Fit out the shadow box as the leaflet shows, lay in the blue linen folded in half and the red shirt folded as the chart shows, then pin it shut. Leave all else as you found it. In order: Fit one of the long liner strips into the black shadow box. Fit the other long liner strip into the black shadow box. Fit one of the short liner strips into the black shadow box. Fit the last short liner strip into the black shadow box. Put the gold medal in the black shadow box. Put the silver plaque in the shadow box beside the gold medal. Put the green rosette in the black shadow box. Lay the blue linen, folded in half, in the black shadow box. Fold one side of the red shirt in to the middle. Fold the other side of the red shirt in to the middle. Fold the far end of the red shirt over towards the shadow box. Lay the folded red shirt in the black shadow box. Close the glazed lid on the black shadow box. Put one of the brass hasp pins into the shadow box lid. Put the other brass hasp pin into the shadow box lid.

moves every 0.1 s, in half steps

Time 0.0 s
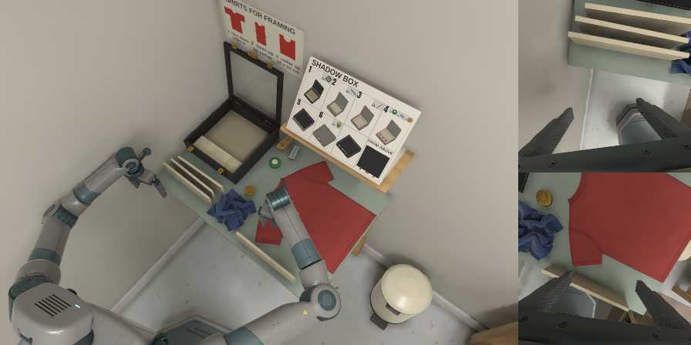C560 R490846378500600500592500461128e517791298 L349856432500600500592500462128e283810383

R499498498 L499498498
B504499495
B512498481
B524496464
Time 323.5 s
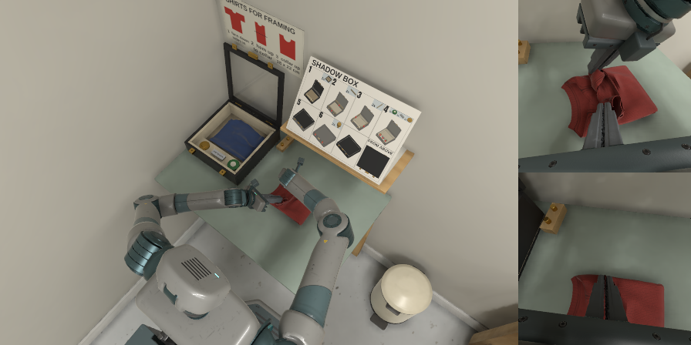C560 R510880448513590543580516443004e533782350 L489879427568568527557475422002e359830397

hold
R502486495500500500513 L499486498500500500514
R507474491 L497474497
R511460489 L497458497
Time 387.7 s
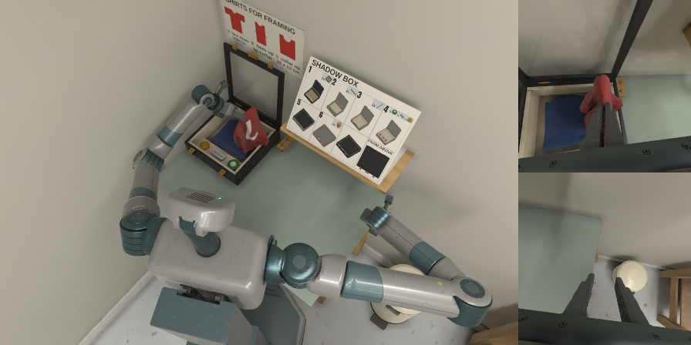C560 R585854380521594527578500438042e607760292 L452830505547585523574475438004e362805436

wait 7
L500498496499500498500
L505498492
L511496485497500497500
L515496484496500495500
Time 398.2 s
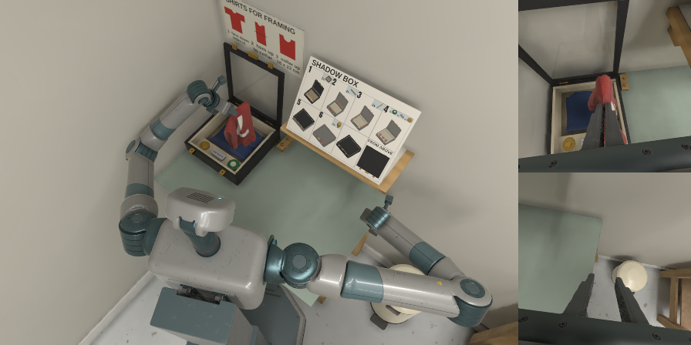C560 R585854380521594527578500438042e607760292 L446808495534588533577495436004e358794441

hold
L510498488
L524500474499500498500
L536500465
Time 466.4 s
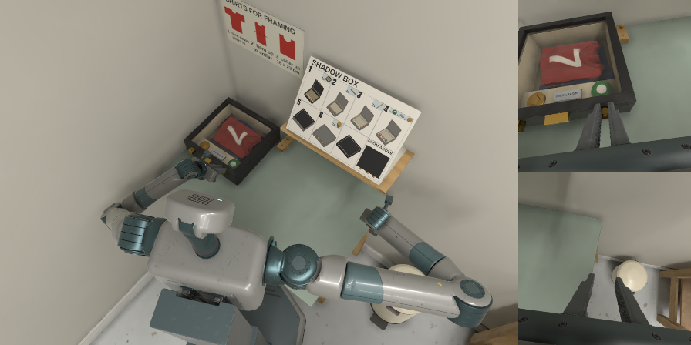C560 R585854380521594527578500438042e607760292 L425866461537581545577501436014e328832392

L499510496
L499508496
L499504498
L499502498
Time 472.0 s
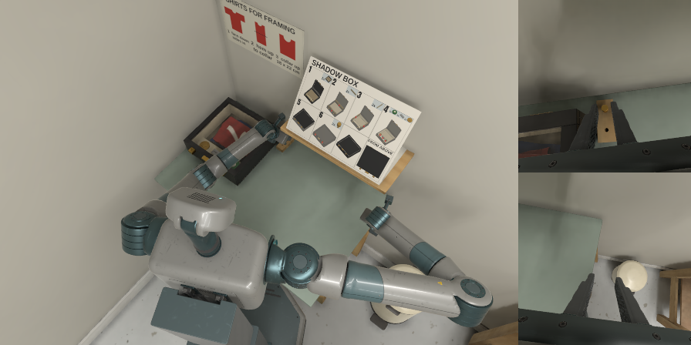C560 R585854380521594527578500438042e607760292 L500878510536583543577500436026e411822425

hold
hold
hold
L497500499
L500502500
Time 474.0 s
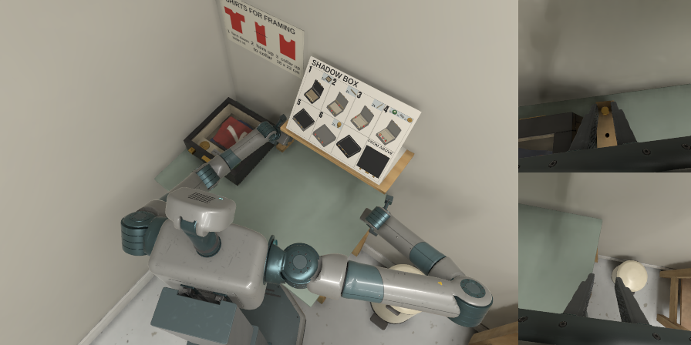C560 R585854380521594527578500438042e607760292 L502883512536582544577500436026e415821425

L499496498500498500474
hold
hold
L497498497
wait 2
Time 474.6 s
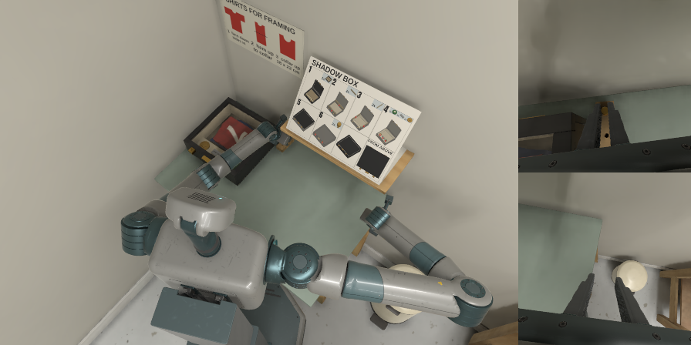C560 R585854380521594527578500438042e607760292 L502883512536582544577500437013e415821425

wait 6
L497494499
L497490499
L497484499
L497482499499502498500
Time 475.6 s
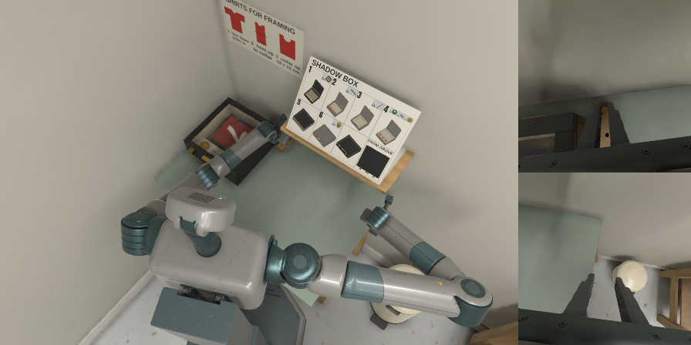C560 R585854380521594527578500438042e607760292 L502881512536583544577500437013e415821425

L499480498
L497480499
L497480499
L497478499
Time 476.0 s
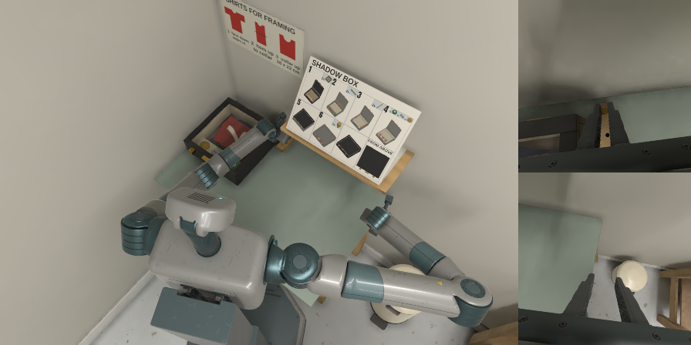C560 R585854380521594527578500438042e607760292 L502879512537582543577499436013e414820425

L497476499
L497476499
L497484497
hold
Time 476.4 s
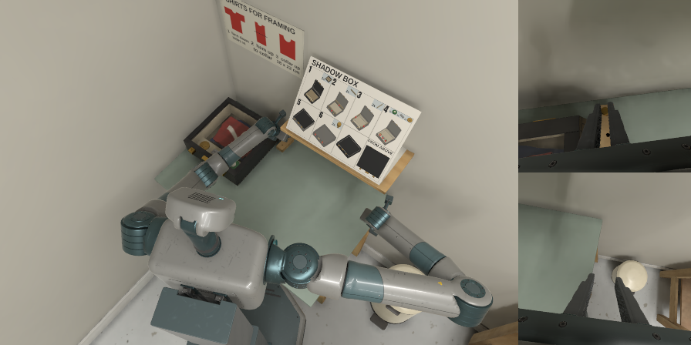C560 R585854380521594527578500438042e607760292 L502875512537582543577499436013e413820426

hold
hold
L481488479e474510499
L465478458e448526494
L452472441e431536488
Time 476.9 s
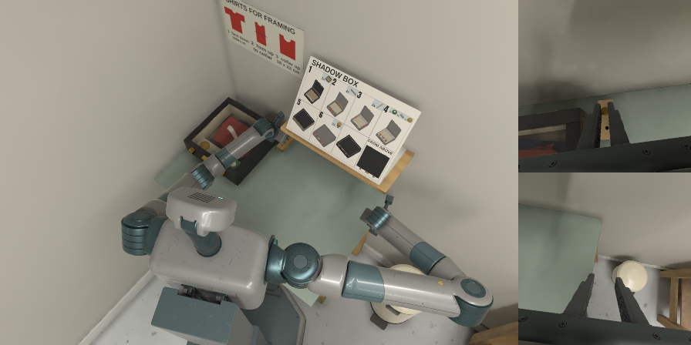C560 R585854380521594527578500438042e607760292 L498873508536582544577500436013e409822426

L448470436500500500500e430536486
L443462434
L438456432
L432448427
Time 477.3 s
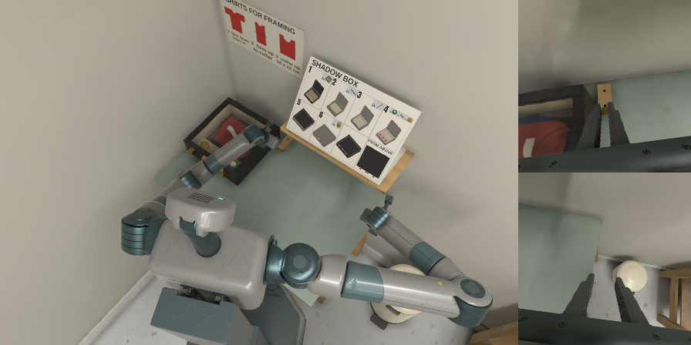C560 R585854380521594527578500438042e607760292 L489867497536582544577500436013e395828423

L429444424
L423442427
L419444434
L408454454
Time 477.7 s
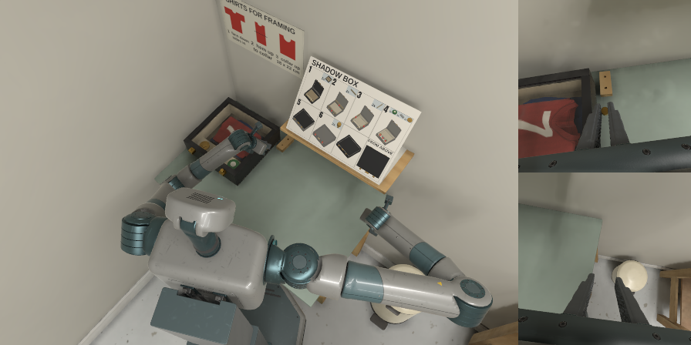C560 R585854380521594527578500438042e607760292 L475857485537582544577500436013e381832420

L395466476
L383476491
L378480499
L377482504
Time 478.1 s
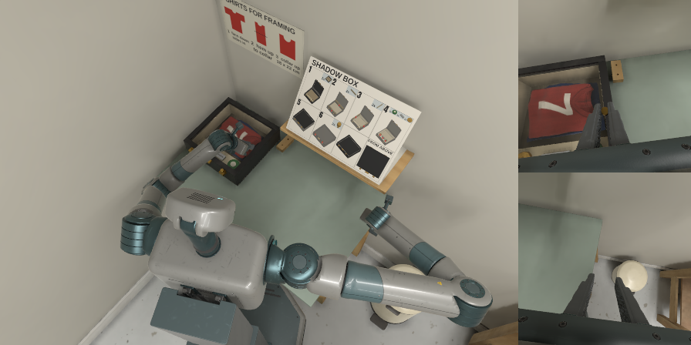C560 R585854380521594527578500438042e607760292 L456853483536582544577500436013e364831417

L378486506500498500500
L379490509500496500500
L379496514500492500500
L380498518500492500500
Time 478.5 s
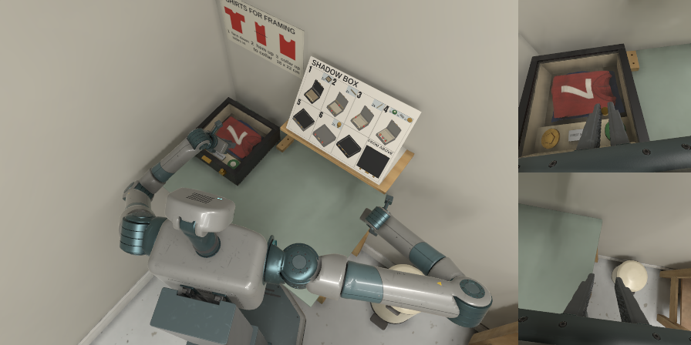C560 R585854380521594527578500438042e607760292 L435852486535582545579500438013e347828413

L380502518500492500500
L379502518500492500500
L378502516501490502500
L380500516500490500500
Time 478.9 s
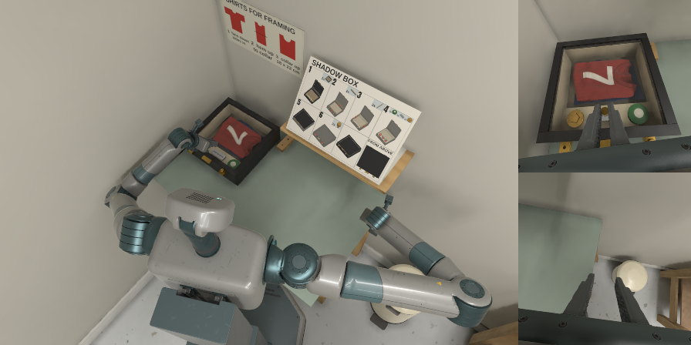C560 R585854380521594527578500438042e607760292 L414852489533582546582500442013e332824407

L384502516500492500500
L394508514500494500500
L404512513
L419518507501496502500
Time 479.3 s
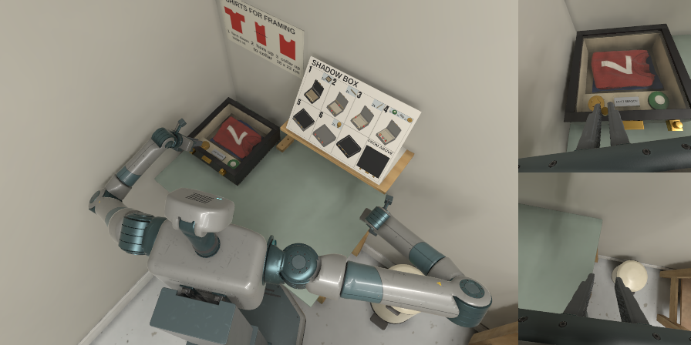C560 R585854380521594527578500438042e607760292 L396854492531582547584500445013e320819400

L429522505
L445524502
L460524502
L475522501
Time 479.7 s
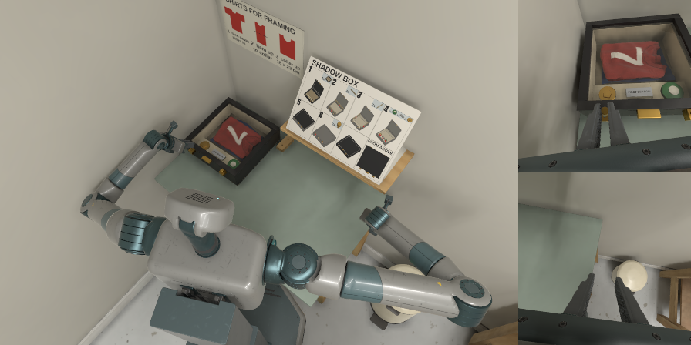C560 R585854380521594527578500438042e607760292 L387858493530583548584500446013e314816396

L487520499
hold
L499506498
hold
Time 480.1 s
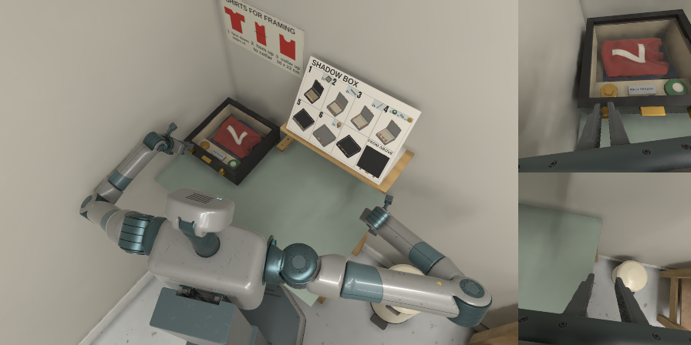C560 R585854380521594527578500438042e607760292 L386861493530583548584500446013e313817394

hold
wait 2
L499500498499502498500
hold
L500502500
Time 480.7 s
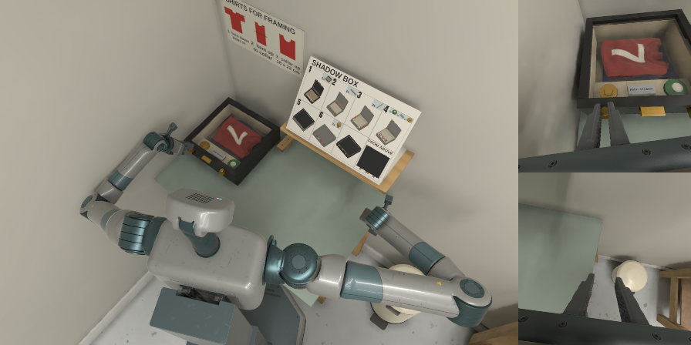C560 R585854380521594527578500438042e607760292 L386861493531583547584500445013e313817394

L500504500
L500506500
L499506498
L499506498
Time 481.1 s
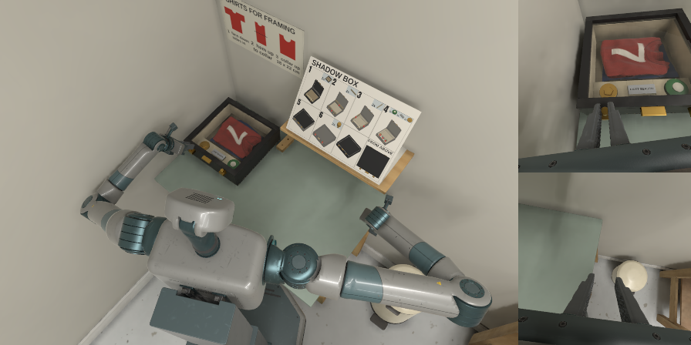C560 R585854380521594527578500438042e607760292 L386862493531583547584500445013e314817394

L499504498
L499502498
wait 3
L499500498
L499502498
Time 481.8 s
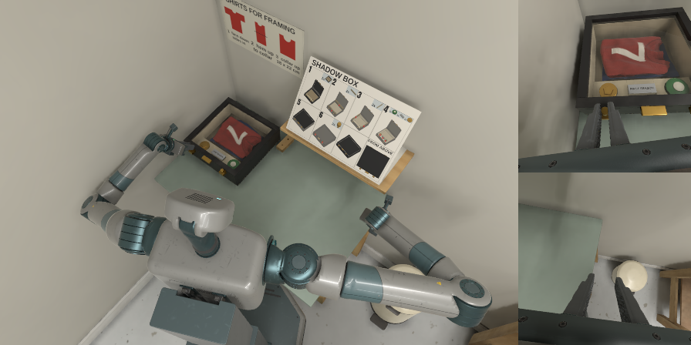C560 R585854380521594527578500438042e607760292 L386863493531583547584500445013e314817394

L499504498
L499506498
L499508498
L499510498
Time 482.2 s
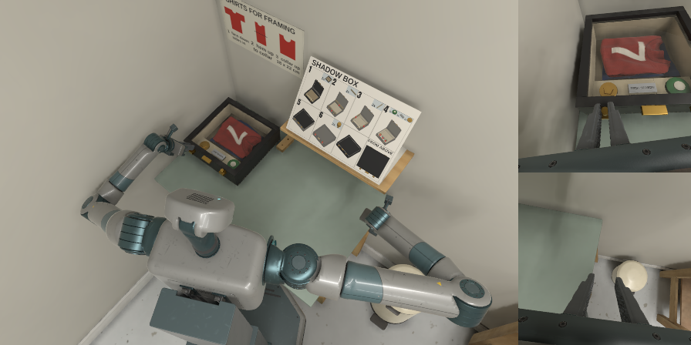C560 R585854380521594527578500438042e607760292 L386864493531583547584500445013e314818394

hold
L499508498
L499508498
L499508498
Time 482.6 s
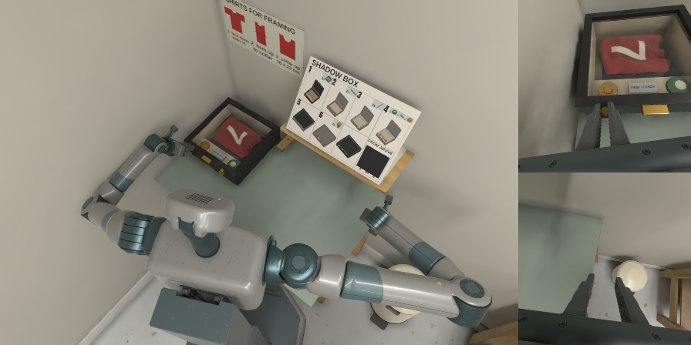C560 R585854380521594527578500438042e607760292 L386865493531582547584500445013e314818394

L499510498
L499512498
L499512498
L499514498
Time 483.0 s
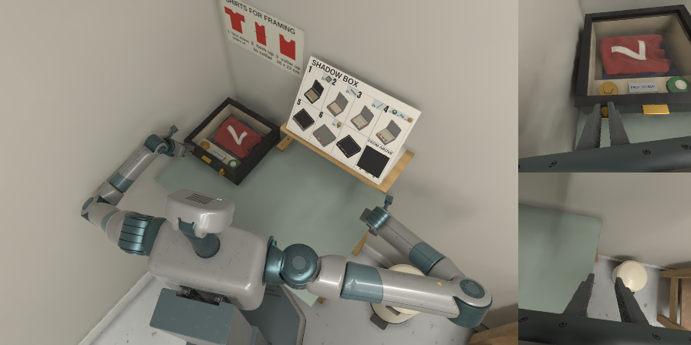C560 R585854380521594527578500438042e607760292 L386865493531582548584500445013e314818393

L499516498
L499518498
L501518497
L501516497
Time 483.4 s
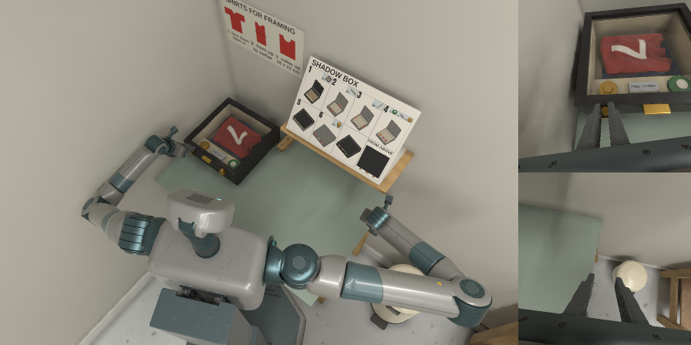C560 R585854380521594527578500438042e607760292 L386866493531582548584500445013e314819393

L501516497
L499518498
L499520498
L499522498
L499524498
hold
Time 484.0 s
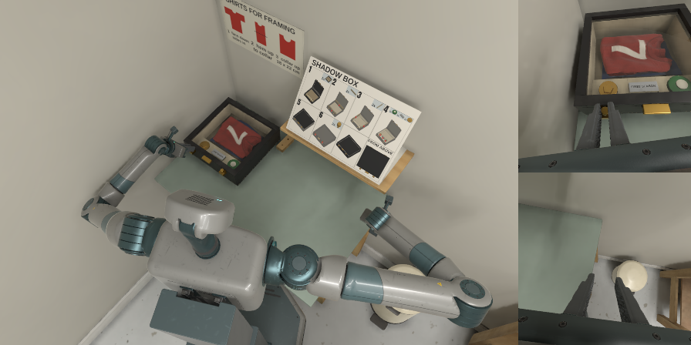C560 R585854380521594527578500438042e607760292 L386866493532582548584500445013e314819393

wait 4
L499522498
L499520498
L499516498
L500514500
L500512500
L500508500
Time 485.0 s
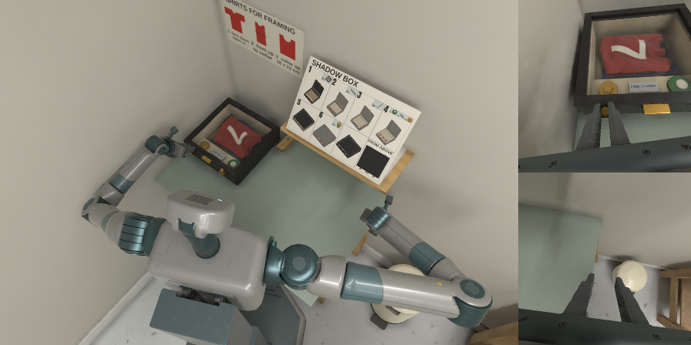C560 R585854380521594527578500438042e607760292 L386866493531582548584500445014e314819393

L500506500
L500502500
L500500500
L500498500
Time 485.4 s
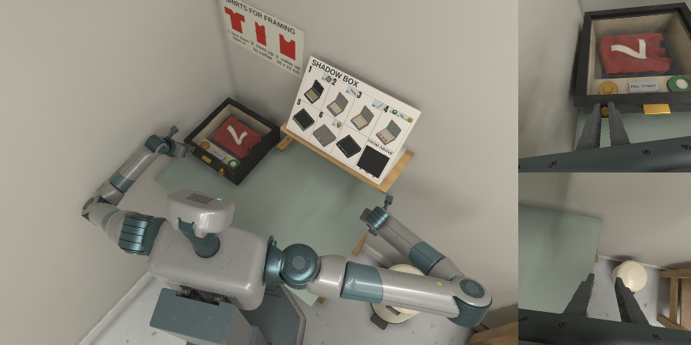C560 R585854380521594527578500438042e607760292 L386866493531583547584500445014e314819393

hold
hold
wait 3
L500498500502500499518
hold
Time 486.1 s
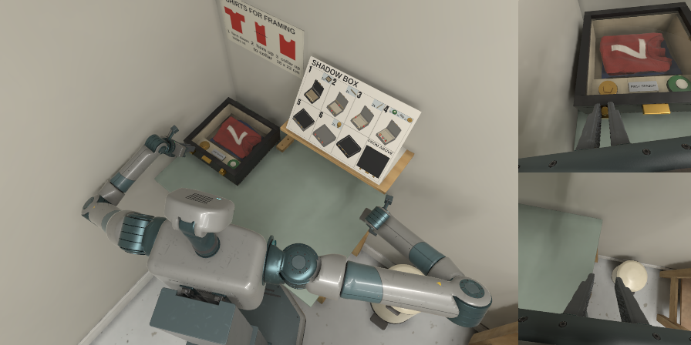C560 R585854380521594527578500438042e607760292 L386866493531582547584500445028e314819394

hold
hold
L499498498
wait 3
L497482497
L496464495
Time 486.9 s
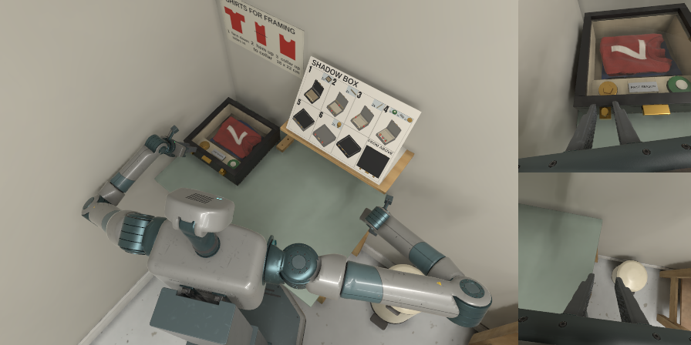C560 R585854380521594527578500438042e607760292 L386866493531582547584500445032e314819393

L499448492498498501500
L506442487498498501518
L520438484493500505500
L531434480489502506516
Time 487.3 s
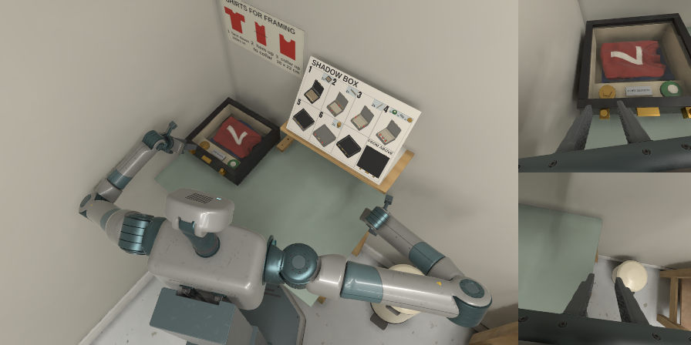C560 R585854380521594527578500438042e607760292 L387856491530583547584500446050e313815396

L540432476485504510500
L548430473485504510517
L550428473483504511500
L550428473485504510513
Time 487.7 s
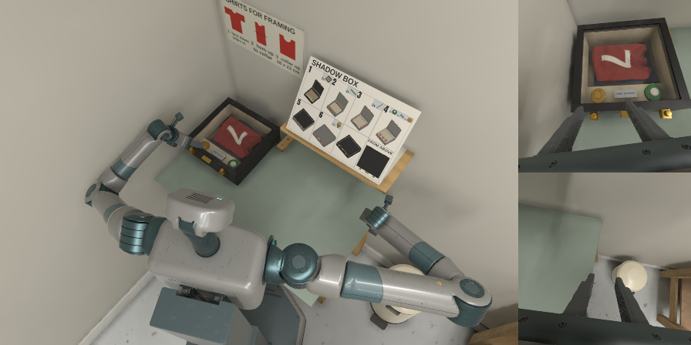C560 R585854380521594527578500438042e607760292 L395844487526589538583500444083e319812406

L550428475485506510500
L552428478485506510511
L554428486485506510500e562460579
L556428489486508509510e553440578
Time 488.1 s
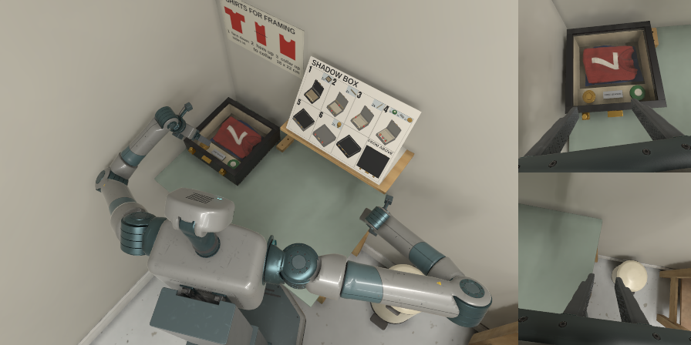C560 R585854380521594527578500438042e607760292 L404832484521593529581500442107e329807419

L555426494486508509500e544420577
L555426492486508509511e541408574
L553426493486506509500e544400571
L550432492486506509500e542406561
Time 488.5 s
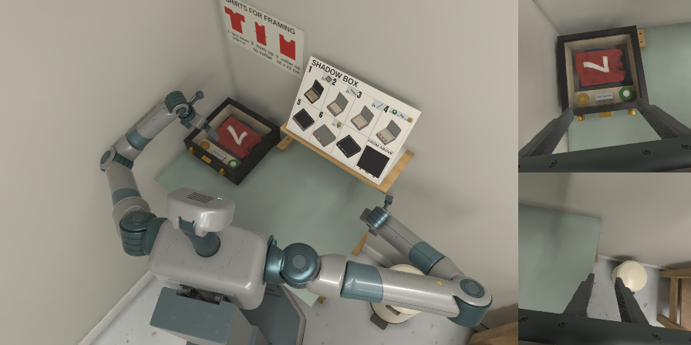C560 R585854380521594527578500437042e607760292 L414819483516597521578500438128e336792432

L535450495e533432541
L516474496
hold
hold
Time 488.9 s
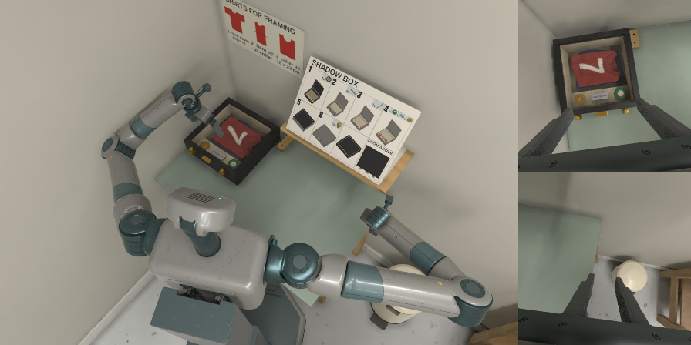C560 R585854380521594527578500438042e607760292 L419813482513598517577500437128e340783437

hold
hold
hold
hold
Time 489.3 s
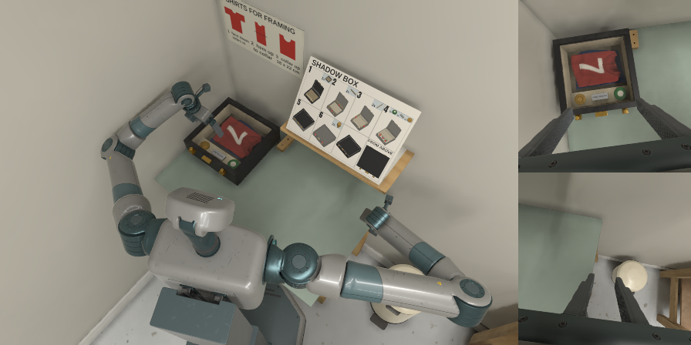C560 R585854380521594527578500438042e607760292 L419813482514598517577500437128e340783437

hold
hold
hold
hold
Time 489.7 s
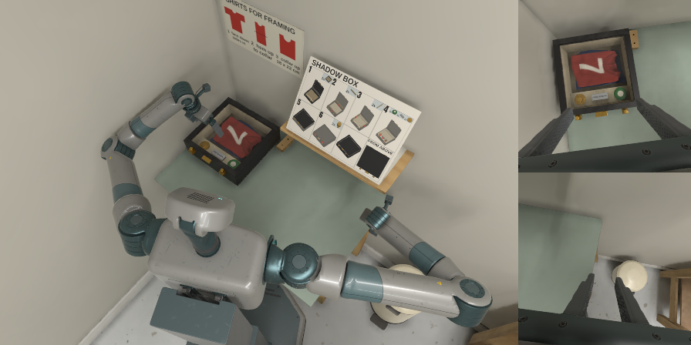C560 R585854380521594527578500438042e607760292 L419813482514598517577500437128e340783437

done
